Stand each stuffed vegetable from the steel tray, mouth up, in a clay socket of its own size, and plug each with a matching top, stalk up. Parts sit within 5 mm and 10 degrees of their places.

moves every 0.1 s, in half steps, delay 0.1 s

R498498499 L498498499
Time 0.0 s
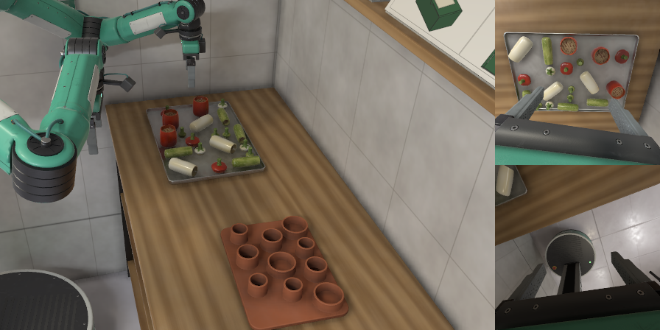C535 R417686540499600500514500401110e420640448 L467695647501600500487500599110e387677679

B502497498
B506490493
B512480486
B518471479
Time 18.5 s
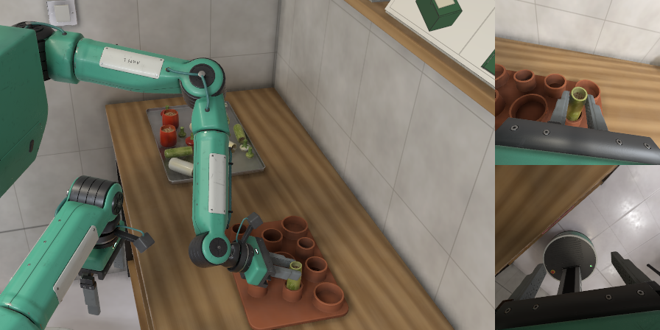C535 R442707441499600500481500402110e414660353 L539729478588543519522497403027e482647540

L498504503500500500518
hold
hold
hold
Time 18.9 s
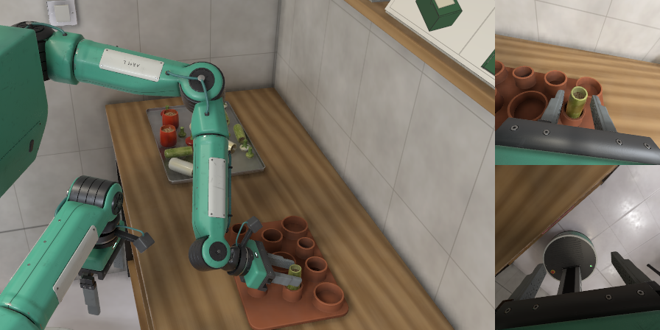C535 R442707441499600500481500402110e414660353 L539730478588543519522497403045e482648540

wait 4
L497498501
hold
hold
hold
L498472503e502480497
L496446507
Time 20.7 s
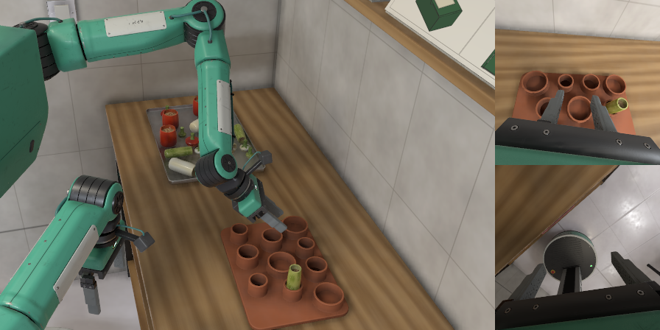C535 R442707441499600500481500402110e414661353 L530716511566575501505497400048e476626592

L460522627499520545500e432524637
L460518627502520544500e431518617
L459520626505520544500e438506588
L460518624505520544500e445498567
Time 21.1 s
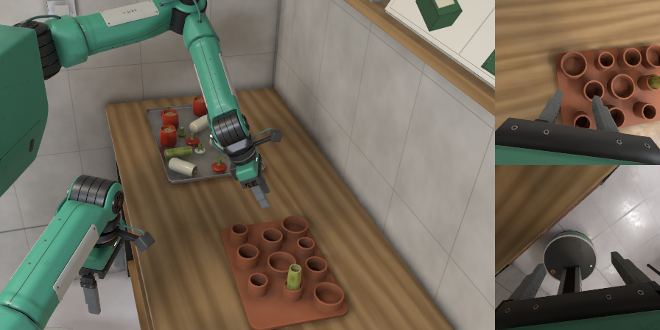C535 R442707442499600500481500402110e414660353 L521721538537593494491497400050e461629618

L460518627508520543500e446512561
L462514628510522543504e458524547
L459516629512522544500
L459514629513520542500
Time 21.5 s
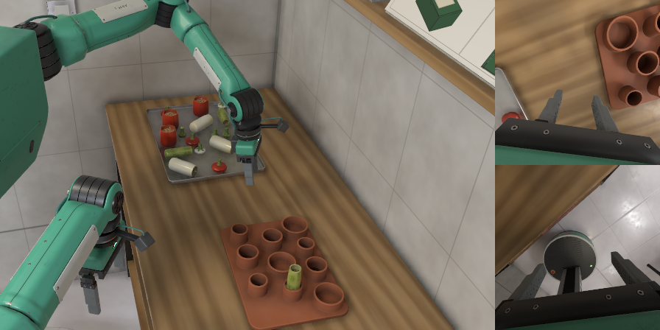C535 R442707441499600500481500402110e414660353 L513725566505600496476498403054e450632630

L459514629516520541500
L461512630518522543500
L460510631519522541500e499520502
L462508632522522540503
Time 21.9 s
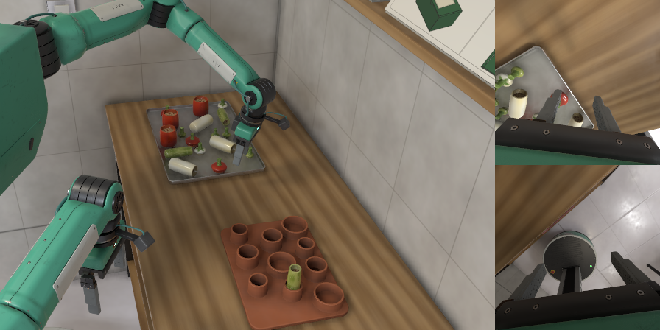C535 R442707442499600500481500402110e414660353 L505728595474596509461498408054e446635633

L463508631523522539500
L465506623523520534500
Re500500500 L472504601520516528500e511520490
L481502573517514521500e511522490
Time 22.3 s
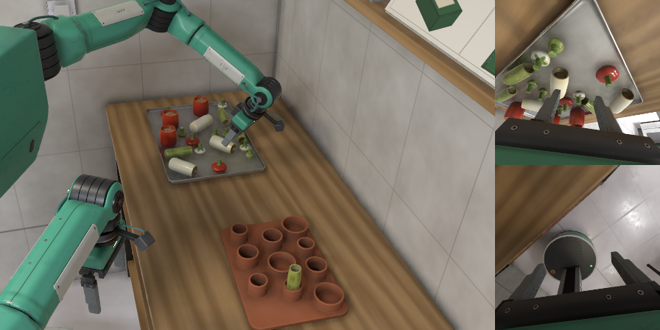C535 R442707442499600500481500402110e414661353 L497731622452583527449499414057e447638633

L489500538
L495498511505502503500
L497496501
hold
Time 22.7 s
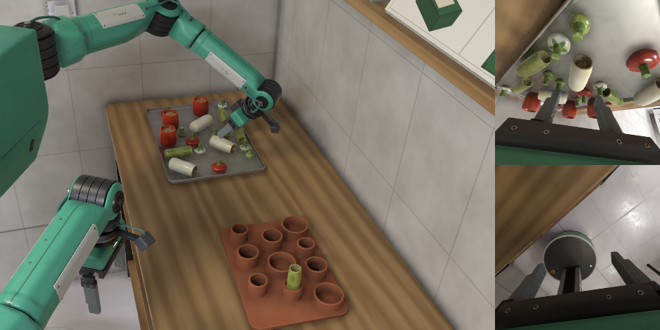C535 R442707442499600500481500402110e414660353 L496731629447578534445499416057e447640632

hold
hold
L498498496
hold
hold
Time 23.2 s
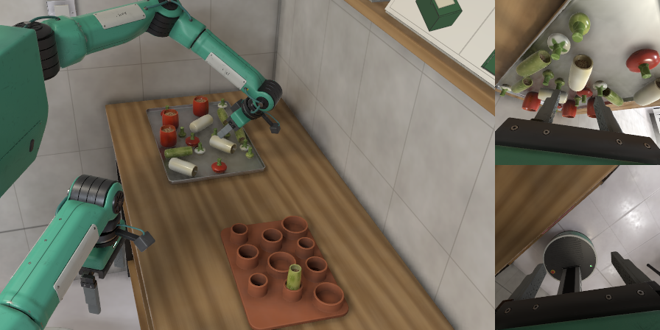C535 R442707442499600500481500402110e414660353 L496731629447578534445500417057e447640632

hold
L498518499
L497540501
L497552501
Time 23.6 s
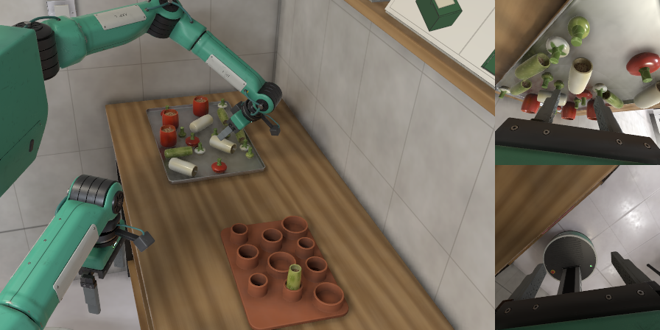C535 R442707442499600500481500402110e414660353 L496736629447578534445500416057e449642631

L498558499
L497548498
L497532498501502498500
L498514499
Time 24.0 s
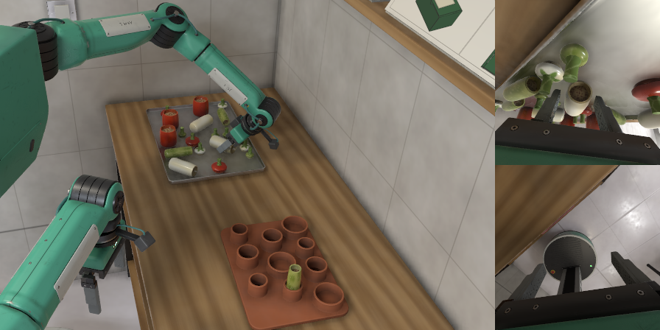C535 R442707442499600500481500402110e414660353 L496746629447578535445500417057e452647628

hold
hold
L498498499500500500476
hold
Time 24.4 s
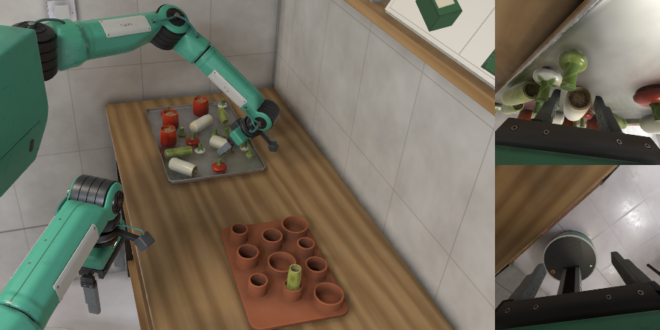C535 R442707442499600500481500402110e414660353 L496747629448578535444500417044e452647627

hold
hold
hold
L497496498500500500494
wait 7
L498472499
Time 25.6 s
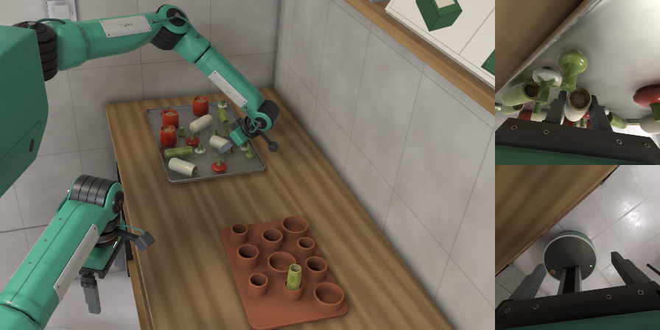C535 R442707442499600500481500402110e414660353 L496747629447577535444500417037e452647627

L498442496
L503414485498498496500
L509400468494498491500e479454522
L521412435489494483500
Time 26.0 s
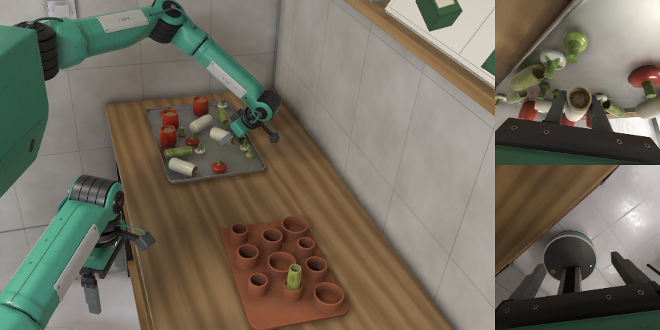C535 R442707442499600500481500402110e414660353 L497734627449579534445500417037e447639633

L534438403483490475500
L545466384480490468500
L549488377478488464500
L548498371479488463500
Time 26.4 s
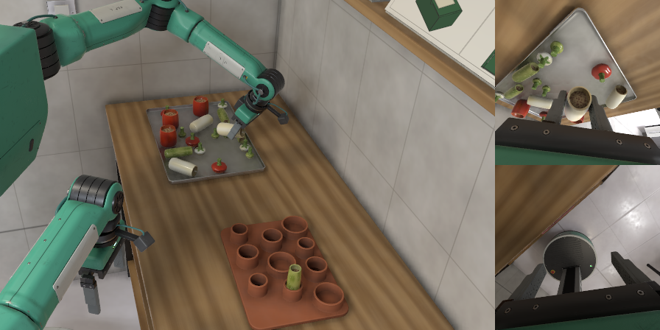C535 R442707441499600500481500402110e414660353 L505722606466592520450500413037e446636633

L548500371480488461500e523494479
L551498371480488461500e527496477
L553496370480488461500e528504475
L552496372481488459500e530506472
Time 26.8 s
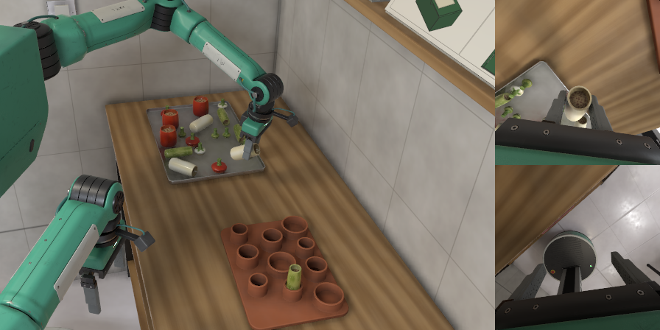C535 R442707442499600500481500402110e414660353 L516722578492600504458500409037e451636629

L551496374482488457500e536508466
L551494374484490459500e541510460
L551494374484490459500e546510451
L551494374485488457500e549514443
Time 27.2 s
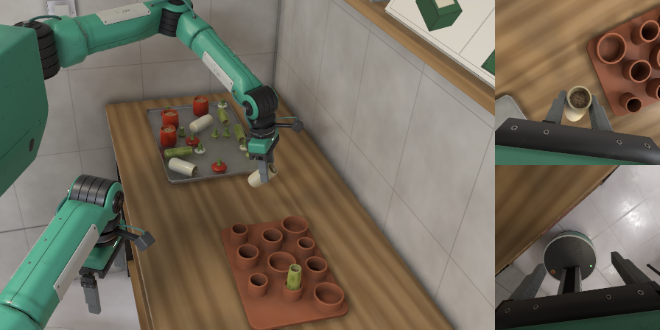C535 R442707442499600500481500402110e414661353 L528721551523597492466501406037e459637621

L550492375487488458500
L550492375487490458500
L550492375488490456500
L548492379490488457500
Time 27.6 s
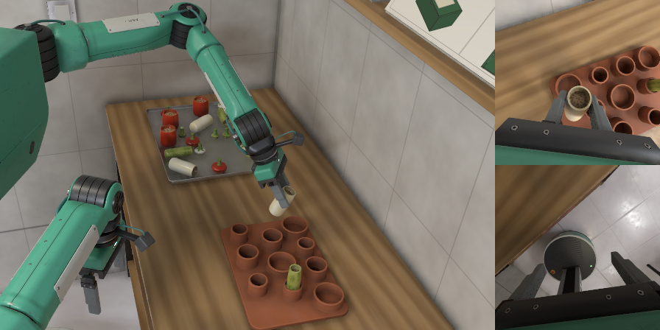C535 R442707441499600500481500402110e415661353 L540720524553584486475500403037e470643606

L545492386490490460500e542544406
L537492407493492467500e533536416
L525494433496494473500e521528438
L510498466e510522466
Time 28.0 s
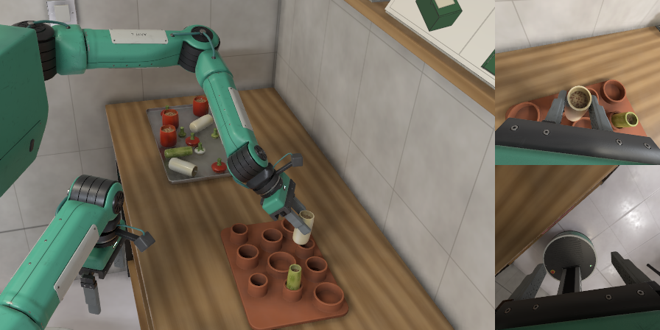C535 R442707441499600500481500402110e414661353 L549718502574566486482500402037e476650590

L502498489e503510488
Le502504494
hold
L501500498
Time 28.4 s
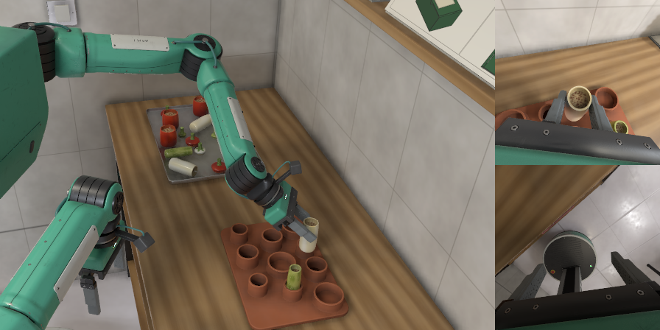C535 R442707441499600500481500402110e414660353 L550718499576563487483500402037e477651588

L514504485
L528510475
L526524479499500497500
L516534487
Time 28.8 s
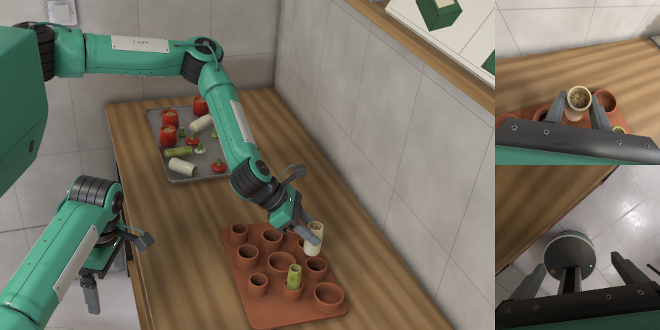C535 R442707441499600500481500402110e414661353 L555720495576563487483500402037e478654583

L506534494e503520478
L500528500
L496526502
L494526501
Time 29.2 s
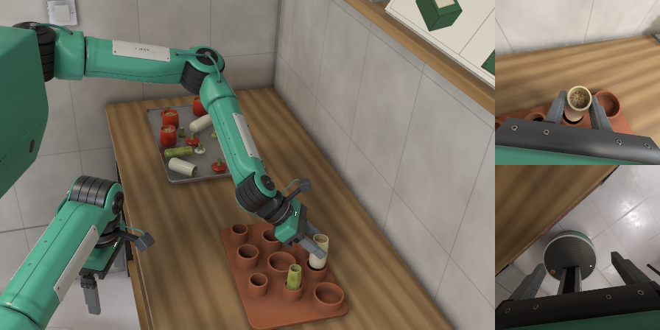C535 R442707441499600500481500402110e414661353 L556727494577563486482500402037e478658580

L497526501
L499524502
L499514502
hold
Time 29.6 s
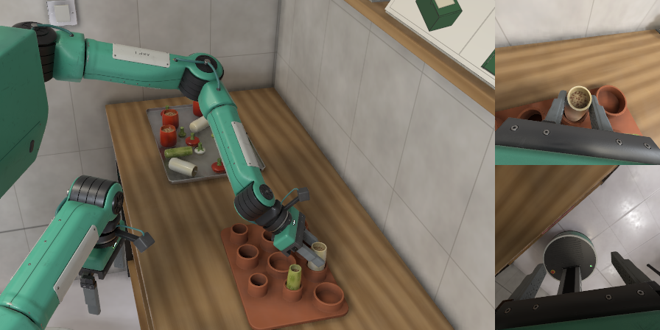C535 R442707441499600500481500402110e414661353 L556733494577563486483500402037e478661579

hold
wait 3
L498498503
hold
hold
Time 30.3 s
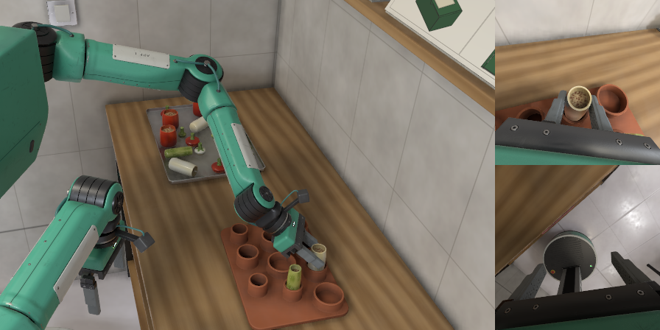C535 R442707441499600500481500402110e414661353 L556734494577563486482500402037e478661579

hold
L497500501500500500517
hold
hold
hold
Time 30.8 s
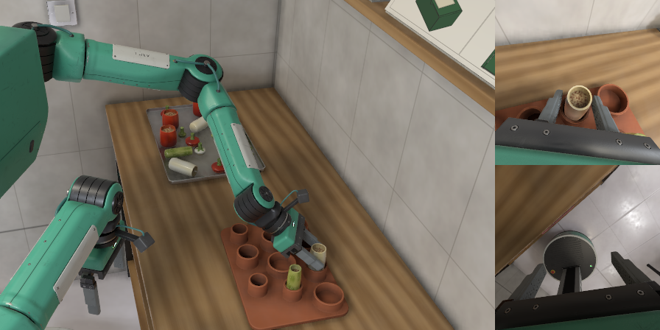C535 R442707441499600500481500402110e414661353 L556734494577563486482500402054e478661579

hold
hold
L499472502e506480499
L499442502
L495410508501502503500
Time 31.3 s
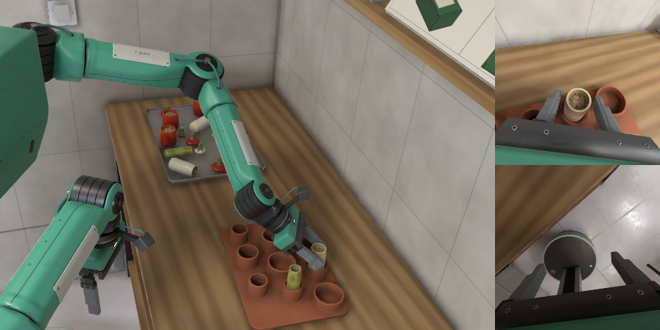C535 R442707441499600500481500402110e414661353 L556728494577562486482500402054e478657580

L489392524503502507500e500432536
L479400558508508517500e491420558
L465432590512512529500e476424580
L458472616515514536500e467440588
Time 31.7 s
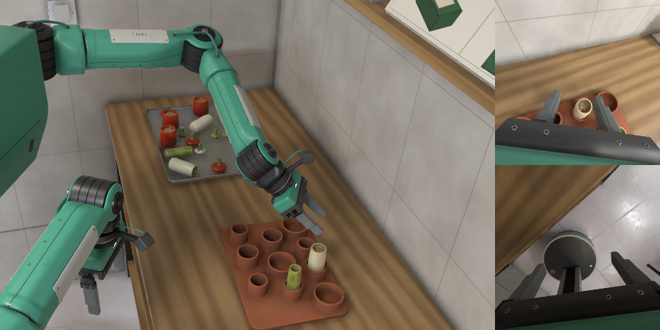C535 R442707441499600500481500402110e414660353 L552709506568572486477503403054e475641594

Re502502501 L454508625518518538497e462462580
Re502498501 L453522627521518537500e461474570
Re502498501 L452528629522518536500e462482561
L451530630525520535500e462488554
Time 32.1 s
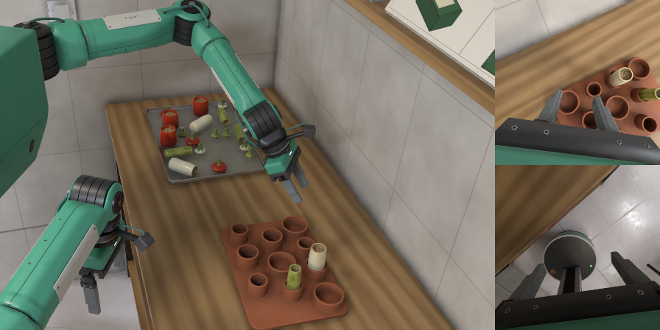C535 R442707441499600500481500402110e414660353 L542712533544589491463509408051e467634611

L452528633528520535500e468494546
L452528633530520534500e469496540
L452526633531522532500e476494530
L450530635533522531500e473498530
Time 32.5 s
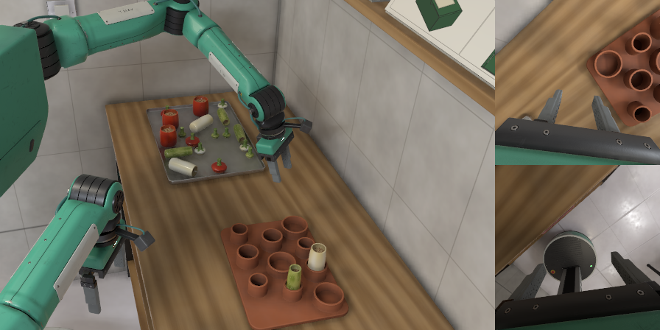C535 R442707442499600500481500402110e414660353 L532719562521598507446517418051e459633621

L455524635534522529500
L456522634535522527500
L455522635536524526500
L454522637540526523500
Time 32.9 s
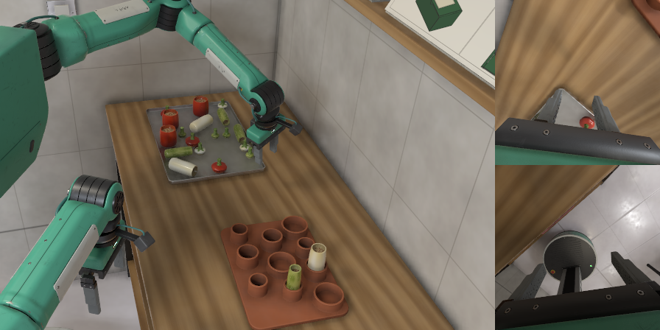C535 R442707441499600500481500402110e414660353 L523724592504596529428523434051e453633628

L455522635539526521497
L458520635539526521500e475520524
L459518636540526519500e469530530
L462518632540528516500e468530524
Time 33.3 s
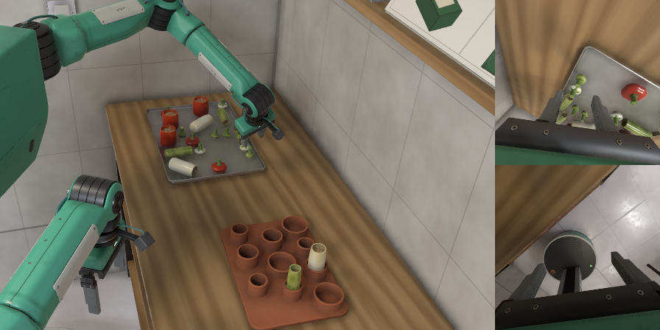C535 R442707442499600500481500402110e414660353 L514729621499583555414527457048e445637634

L464516625538526515500e465530525
L470510602533522512500
L476506573523516508500
L489502536512508503500
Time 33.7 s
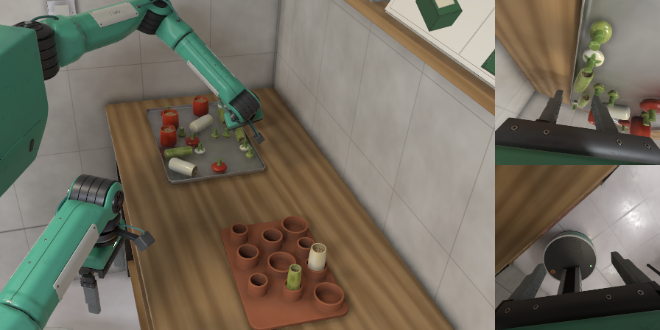C535 R442707442499600500481500402110e414660353 L508732644502569573406526478048e439641639

L496498509
L498496499
hold
hold
hold
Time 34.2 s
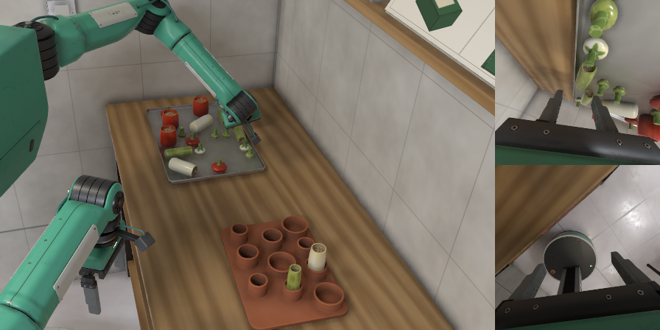C535 R442707442499600500481500402110e414660353 L508732645502567574406526480048e438641639

hold
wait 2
L495526497
L492554497500502500500
L498556499
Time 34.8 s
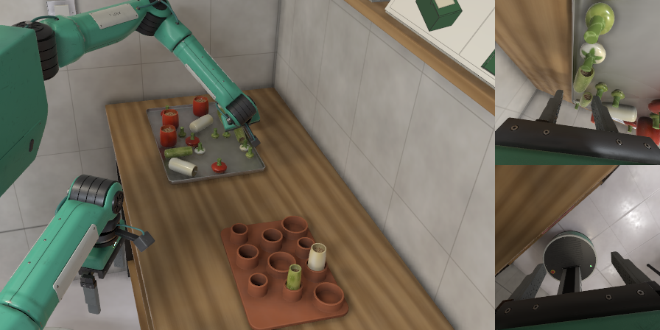C535 R442707442499600500481500402110e414660353 L507738645503567574405526480048e440644638

L504542501
L503524499
L498508499501500498500
hold
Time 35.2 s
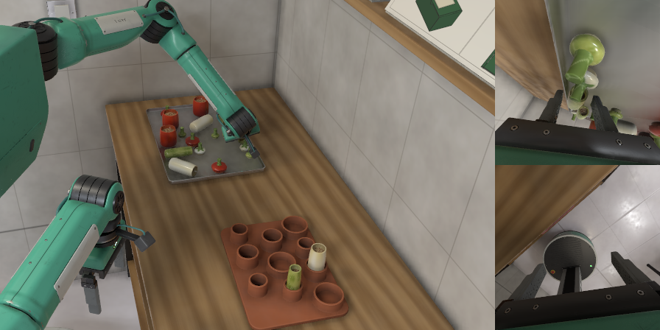C535 R442707442499600500481500402110e414660353 L508745645503567574405526480048e443646635

hold
L498496499500500500476
hold
hold
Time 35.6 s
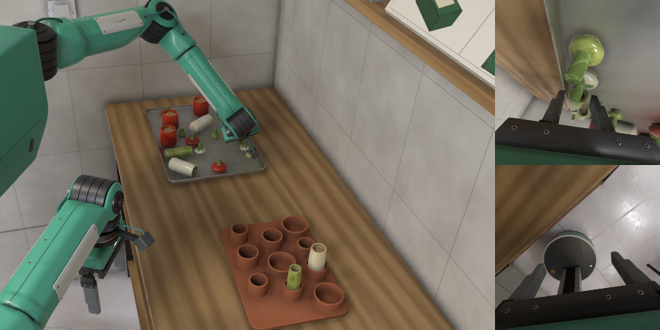C535 R442707442499600500481500402110e414660353 L508745645503567574405526480029e443646635

hold
hold
hold
L497470498500500500495
L498440496
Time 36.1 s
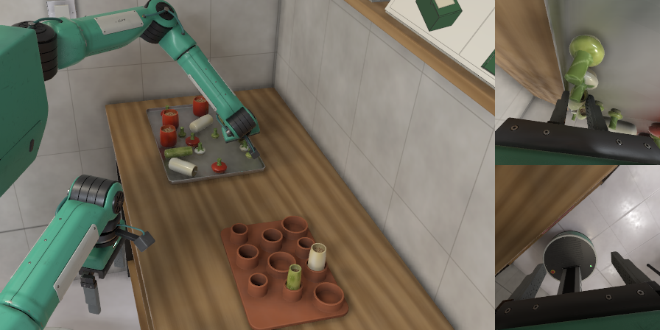C535 R442707442499600500481500402110e414660353 L508743645503567574405526481028e442645636

L502410482495498497500
L509396461488496497500
L520414425476492494500e497468505
L531444389466488490500
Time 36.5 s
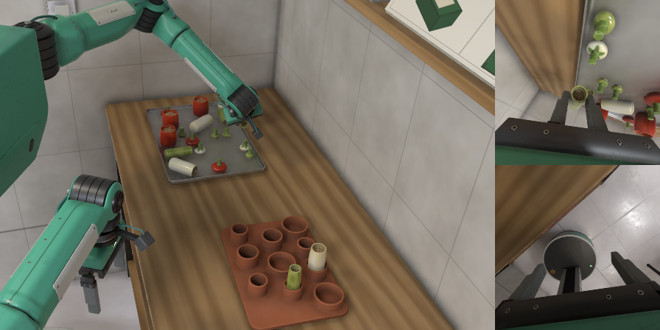C535 R442707442499600500481500402110e414660353 L510724636503575567407527475027e437639640

L538472368458486487500
L540492361455488485500
L540500361455488485500
L539500359455490485500e541502470
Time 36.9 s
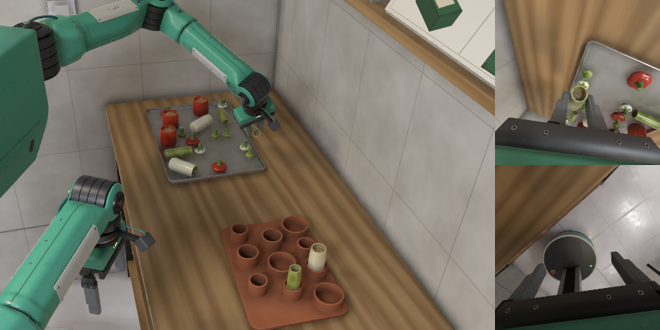C535 R442707442499600500481500402110e414660353 L520721607507591540413525458028e444638635

L539500359453490484500e540500468
L542498358453492484500e534508470
L542496355453492484500e535518468
L543496356454492482500e531516470
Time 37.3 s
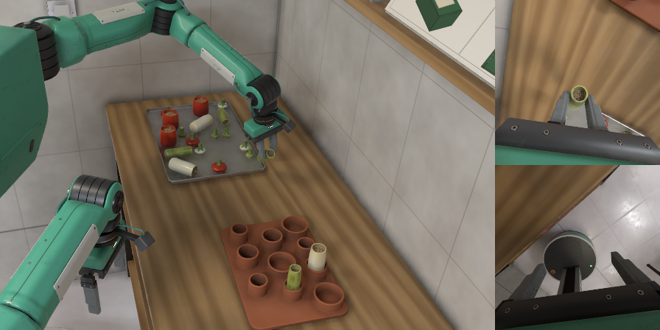C535 R442707442499600500481500402110e414660353 L529721576516598508419518445028e451639629

L544496359454494479500
L542494358454496479500
L542492358454496479500
L543492361456498479500
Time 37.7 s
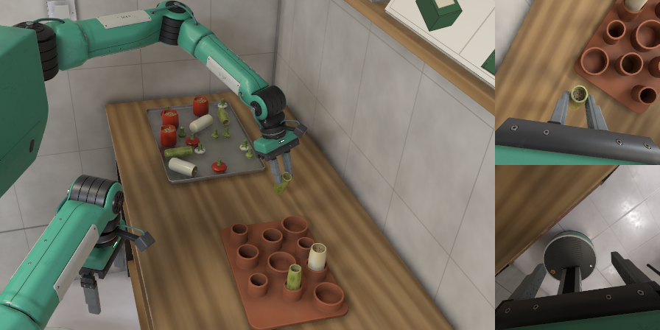C535 R442707442499600500481500402110e414660353 L539720546530592476423509437027e458644622

L543492361456498479500e536532452
L541492367459498478500e535532449
L532492392465498480500
L521494423474500485500
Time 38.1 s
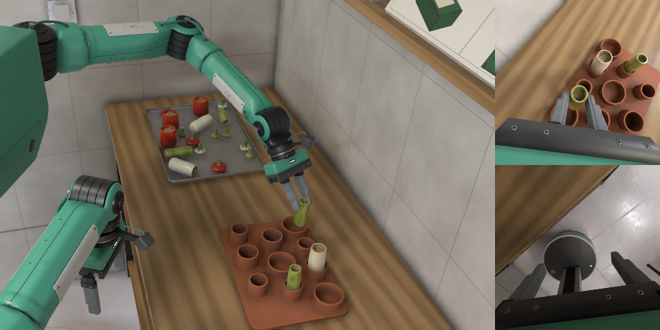C535 R442707441499600500481500402110e414660353 L547718518542577452424501435027e464651613

L510494459487500491500
hold
L498498499498500499500
hold
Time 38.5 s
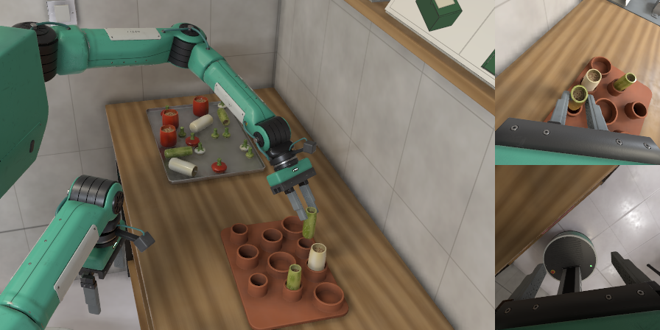C535 R442707441499600500481500402110e414660353 L549718513545572447424500435027e465653611

hold
hold
hold
L494514501
L493530500
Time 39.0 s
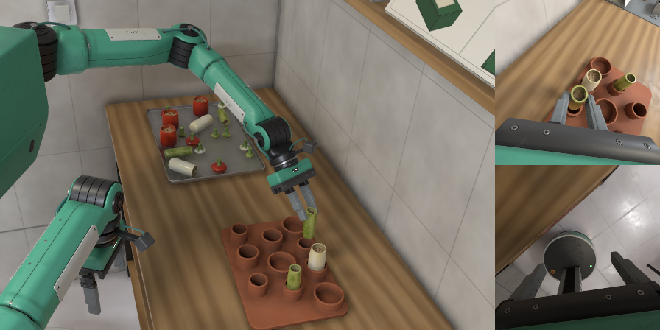C535 R442707441499600500481500402110e414660353 L549719513545572447424500435027e465654610

L493534500
L497528501
L497528501
L498526499
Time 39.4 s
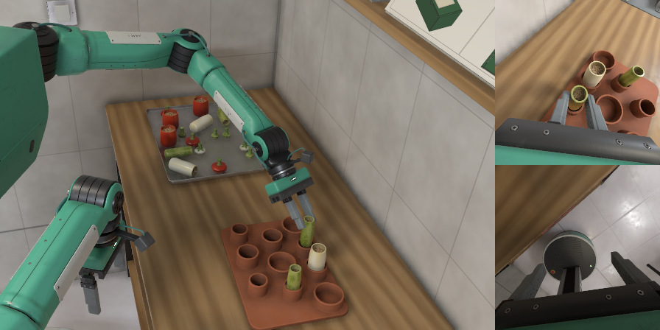C535 R442707441499600500481500402110e414660353 L548727513545572447424500435027e465657609

L498526499
L496524499
L497514501
L497502501500500500518
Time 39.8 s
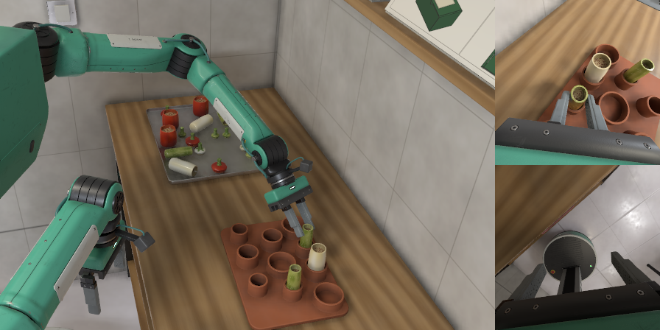C535 R442707441499600500481500402110e414660353 L548731513545572447424500435028e465660608

L497502501
hold
hold
hold
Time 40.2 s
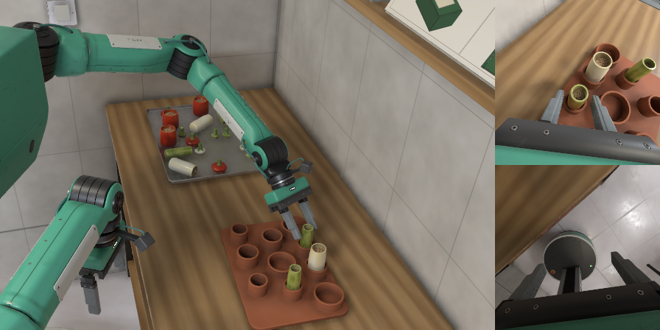C535 R442707441499600500481500402110e414660353 L548732513545572447424500435045e465660608

hold
L491478511502498501500
L480464527503496502503e492472523
L458470561505490503500
L437490593507484507500
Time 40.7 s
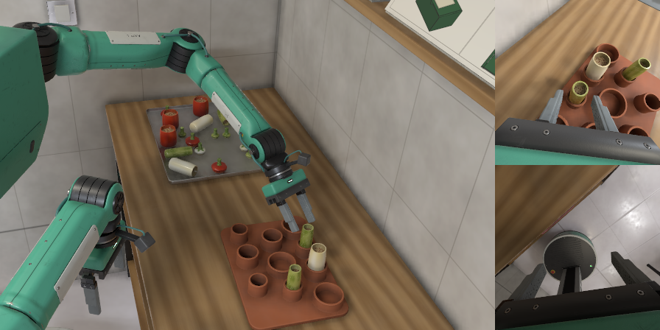C535 R442707441499600500481500402110e414660353 L544727520546574451426500432048e462655615

L425498611508482510500
L422498616510482511504
L423500615510482511500
L422500612510482511503
